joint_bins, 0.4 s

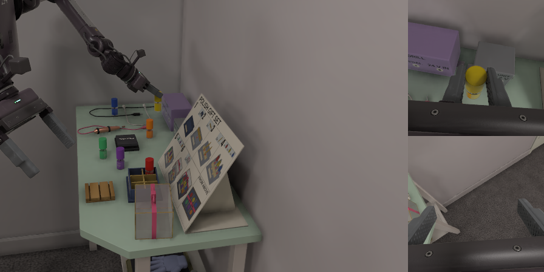R joints 42 126 -47 144 -38 -14 -48, 407 -400 369, 67 -13 -73, -19 -98 0, 110. L joints 24 94 -67 119 3 -45 -74, 473 464 196, 72 35 -60, 43 -90 -1, 27. Torso joints 845. Base. Camera 701 -1079 741, -2 91 -42, 100 5 6

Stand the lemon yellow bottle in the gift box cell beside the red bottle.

128 128 128 128 128 128 128 255 131 90 134 148 131 82 102 53 128 128 128 128
